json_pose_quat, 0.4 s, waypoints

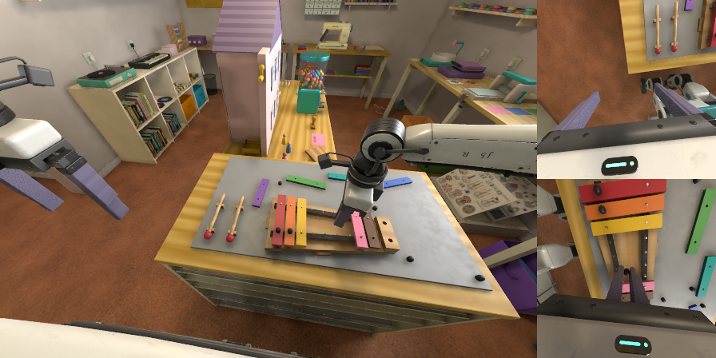R 433 -151 98, 0 -1 -100, 96 -27 0, 14. L 293 373 259, 0 0 -100, 0 -100 0, 128. Base. Head 8 47. Camera 149 11 534, 68 9 -73, 13 -99 0
{"right": {"position": [0.433, -0.151, 0.098], "rotation": [0.003, 0.796, 0.606, -0.002], "gripper": 0.014}, "left": {"position": [0.293, 0.373, 0.259], "rotation": [0.000, -1.000, 0.000, 0.000], "gripper": 0.128}, "base": [0.000, 0.000, 0.000], "head": [0.133, 0.813]}

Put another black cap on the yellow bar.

{"right": {"position": [0.405, -0.065, 0.094], "rotation": [0.000, 0.795, 0.606, 0.000], "gripper": 0.000}}
